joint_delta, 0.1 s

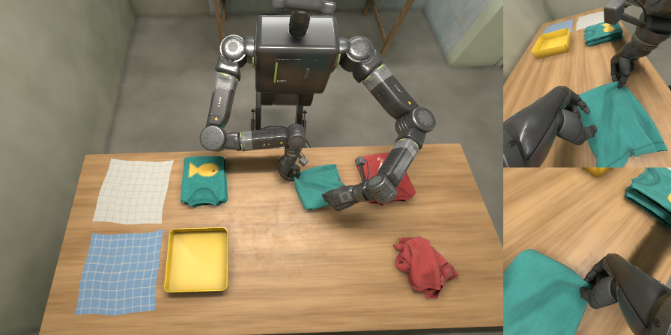R joints 65 15 -85 112 45 -101 168, 387 36 18, 14 54 -83, 36 -81 -46, 0, tips 16 37 123, 16 56 124, 6 45 62, -10 43 56, -22 42 51. L joints 74 42 -71 81 106 -78 -27, 478 161 89, -38 1 -93, -35 93 15, 14, tips 15 -26 124, 15 -67 125, 6 -43 74, -10 -40 66, -21 -39 59. Torso joints 268. Base. Camera 836 -125 1074, -42 -2 -91, -3 100 -1

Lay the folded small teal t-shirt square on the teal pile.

R500499499499500501500501t500506498i501494498m500500501r500500500l500500500 L523449485470474485534503t500502500i500497500m500500500r500500501l500500500 B500500500
